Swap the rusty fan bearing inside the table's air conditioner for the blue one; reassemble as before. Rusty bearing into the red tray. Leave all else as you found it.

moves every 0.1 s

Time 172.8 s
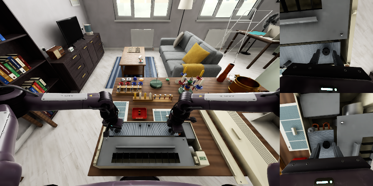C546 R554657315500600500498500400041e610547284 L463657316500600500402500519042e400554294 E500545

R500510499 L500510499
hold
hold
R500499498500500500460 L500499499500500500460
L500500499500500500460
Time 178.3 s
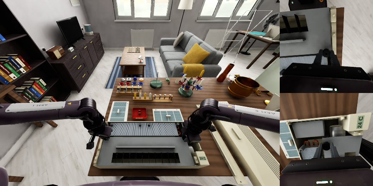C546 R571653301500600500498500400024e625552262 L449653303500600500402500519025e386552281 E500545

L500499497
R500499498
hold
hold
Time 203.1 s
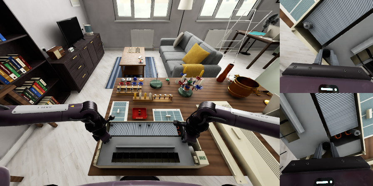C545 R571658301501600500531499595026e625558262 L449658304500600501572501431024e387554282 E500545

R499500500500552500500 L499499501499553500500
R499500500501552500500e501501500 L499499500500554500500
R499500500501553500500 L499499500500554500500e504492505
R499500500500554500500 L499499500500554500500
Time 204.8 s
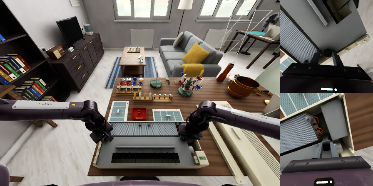C545 R571657301500600500596499472024e625560261 L449658304501600500431500427039e389549284 E500545

hold
L497500496500496501500
L497500496500477501500e500502500
L497500496499456500500e499503499
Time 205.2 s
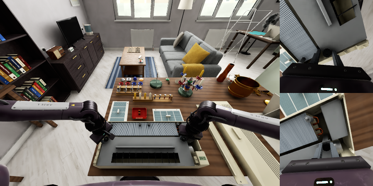C545 R571658301500600500596500472024e625560261 L449658303500600500451500413040e388549284 E500545

L499500498500447500500
L499500499500446500500
L499500499500445500500
L499500499500445500500
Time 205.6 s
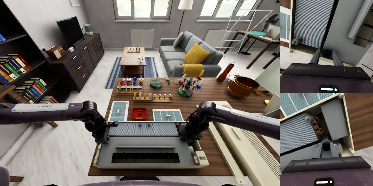C545 R571658301501600500596499472024e625560261 L449658303500600500531500405040e387553282 E500545

L499500499501445500500e500505499
L500499499501449500500
L498499497500468500500
L495500494499489501460
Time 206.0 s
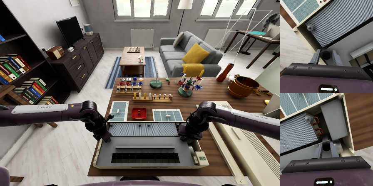C546 R571658301500600500596500472024e625560260 L449658304501600502578500438040e386555281 E500545

hold
R499500498
hold
hold
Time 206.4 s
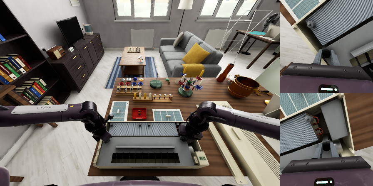C545 R571658301500600500596500472024e625560261 L449658303500600501578500438025e386555281 E500545

hold
hold
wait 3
L497499499500522500500
L497499499500545500500
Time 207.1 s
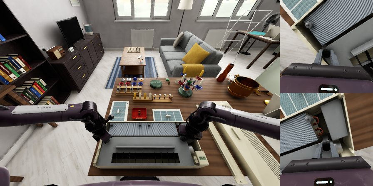C545 R571658302500600500596500472024e625560261 L449658303500600500570500429024e386555281 E500545

L498500500500555500500e504492505
L498500500500554501500
L499499500500535501500
L499499500500514500500
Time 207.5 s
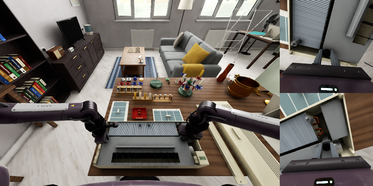C545 R571658302501600500596499472024e625560261 L448658303500600500515500401026e387552283 E500545

hold
hold
R499500499
R499500500500500500516 L498500499500500500515
hold
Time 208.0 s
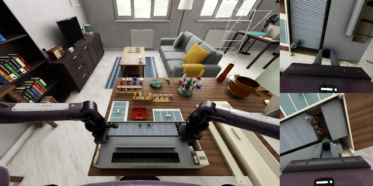C545 R571658302501600500596499472024e625560261 L449658303500600500509500400025e387552283 E500545

hold
hold
hold
hold
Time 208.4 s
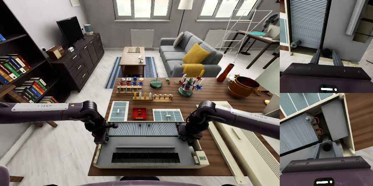C545 R571658302501600500596499472040e626560261 L448658303500600499509499400040e388552283 E500545

R500498499501500500500 L500497499
R501490498e500493500 L499488499
R504481499500500500490e502491497 L497478500500498500500
R516478503500498500500 L485472505500493500500
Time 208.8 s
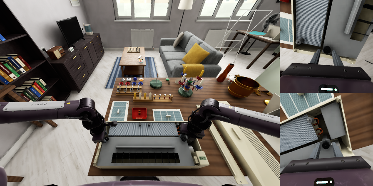C545 R573652302501600500596500472040e626558260 L447652304500600499512499401040e386550281 E500545

R530480506500497500500 L471471510500488500500
R540489510500496500500 L462476512500485500500
R545499511500495500500 L457482513500483501500
R546505512500495500500 L456485515500482501500
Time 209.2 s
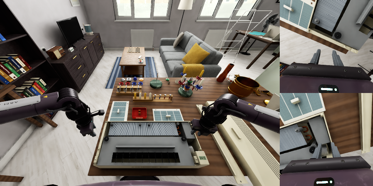C545 R591649307500600500598500479030e630556250 L430642310500600500535500406040e378547268 E500545

R547508513500495500500 L458486515500482501500
R546511513500495500500 L466488511500486500500e494497485
R545514511500495500500 L476491507501490500500
R543517511501495500500 L487496503
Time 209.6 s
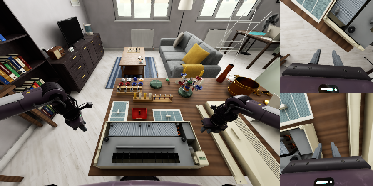C545 R611656312499600500599501486030e630556247 L417638315500600500553500415040e374547260 E500545

R542519511501495500500 L496499500
R542520512500495499500
R542520511500495499500
R541519511501495499500
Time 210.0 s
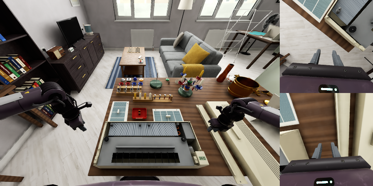C545 R628664316500600500600500493030e629558251 L417638315500600500552500415040e374547259 E500545

R540518510501496500500
R532515507500497500500
R522510505500497499500e493503517
R511504503e495499510
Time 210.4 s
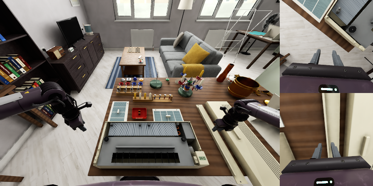C545 R642671320500600500600500499030e626561258 L417638315500600500552500415040e374547259 E500545

Re498501504
L499500499500499500500
hold
L499499499500500500500
hold
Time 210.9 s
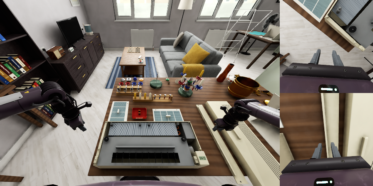C545 R643670320500600500600500499030e626561259 L417637315500600500553500415040e374547259 E500545

hold
L500500499
hold
R499499499
hold
R499499499
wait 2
R499508499
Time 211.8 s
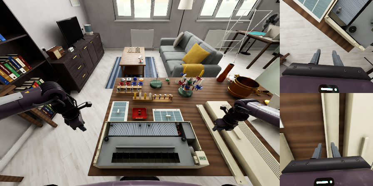C545 R643671320500600500600500499030e626561259 L417638315500600500553500415040e374547259 E500545

R499518499
R499524498
R500524499
R500522499
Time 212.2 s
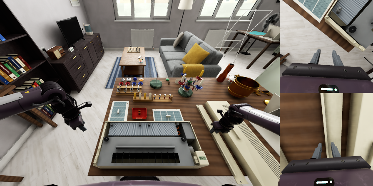C545 R643681320500600500600500499030e624565263 L417638315500600500553500415040e374547259 E500545

R499518499
R499509499
hold
R500499499
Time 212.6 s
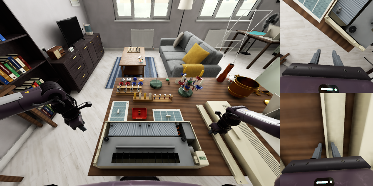C545 R642685320500600500600500499030e622568264 L417638315500600500553500415040e374547259 E500545

R500499499501500500470
hold
R500499499500500500500
hold
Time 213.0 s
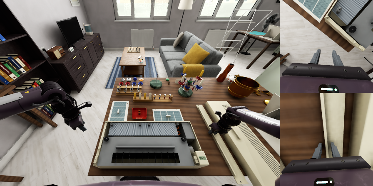C545 R643685320500600500600500499022e622568264 L417638315500600500553500415040e374547259 E500545

hold
hold
hold
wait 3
R497488498 L499499499500491500500
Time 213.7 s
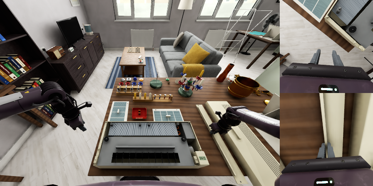C545 R643685320500600500600500499007e622568264 L417638315500600500553500415040e374547259 E500545

R493477496500498500500 L499499499500481500500
R482468492500494500500 L499500499500470500500
R471463488500490500500 L499500498500460500500
R464462486500488500500 L499500498501456500500e502498503
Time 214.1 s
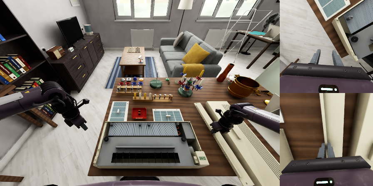C545 R635673317500600501600500507007e627561255 L417637315500600500584500445040e374548259 E500545

R462465484500488500500 L499500499501458500500
R461466484500488500500 L500499500500466500500
R461467484500487500500 L500499499500476500500
R461467484499487500500 L500500499500487500500
